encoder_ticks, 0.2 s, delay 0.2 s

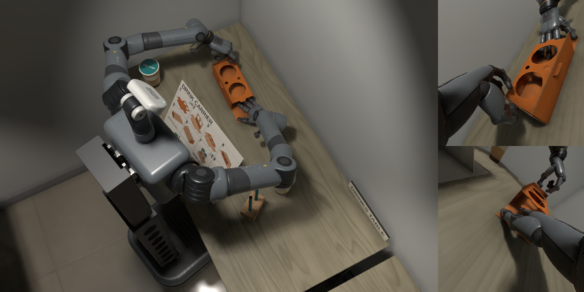R joints 66 40 -92 87 108 -25 -43, 531 12 -23, 0 11 -99, 13 99 11, 49, tips 72 85 87, 34 146 93, 6 156 97, -22 147 94. L joints 32 68 -41 91 100 -43 -40, 610 298 75, 9 -10 -99, -62 77 -13, 19, tips 16 -21 108, 26 -70 109, 6 -44 75, -13 -40 66. Torso joints 699. Base. Camera -149 -685 1792, 24 35 -90, 77 -64 -4
2798,2504,1006,3040,3280,1764,1558,49,72,85,87,34,146,93,6,156,97,-22,147,94,2415,2817,1580,3083,3183,1555,1594,19,16,-21,108,26,-70,109,6,-44,75,-13,-40,66,699,0,0,2048

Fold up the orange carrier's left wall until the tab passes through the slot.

2820,2493,966,3042,3242,1787,1604,51,73,83,89,34,146,93,6,154,101,-22,148,93,2412,2818,1583,3090,3186,1555,1599,17,18,-23,110,26,-70,109,6,-44,74,-13,-41,67,698,0,0,2047
